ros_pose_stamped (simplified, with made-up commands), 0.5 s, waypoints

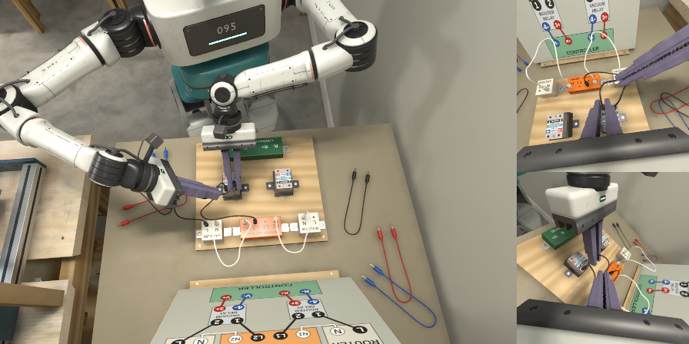R 469 -164 158, 20 68 -71, 89 17 42, 2. L 447 -104 113, 53 -16 -83, -29 -96 0, 10. Base. Camera 780 -145 930, -38 13 -91, 36 93 -2
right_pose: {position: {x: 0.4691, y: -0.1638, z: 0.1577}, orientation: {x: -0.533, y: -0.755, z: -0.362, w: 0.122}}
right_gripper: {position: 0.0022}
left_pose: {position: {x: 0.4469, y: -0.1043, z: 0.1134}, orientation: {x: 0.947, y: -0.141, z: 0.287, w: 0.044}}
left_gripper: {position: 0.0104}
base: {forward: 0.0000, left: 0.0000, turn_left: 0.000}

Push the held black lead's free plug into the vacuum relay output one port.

right_pose: {position: {x: 0.4708, y: -0.1649, z: 0.1455}, orientation: {x: -0.527, y: -0.759, z: -0.365, w: 0.114}}
right_gripper: {position: 0.0041}
left_pose: {position: {x: 0.4467, y: -0.1044, z: 0.1034}, orientation: {x: 0.947, y: -0.140, z: 0.287, w: 0.044}}
left_gripper: {position: 0.0000}
base: {forward: 0.0000, left: 0.0001, turn_left: 0.000}
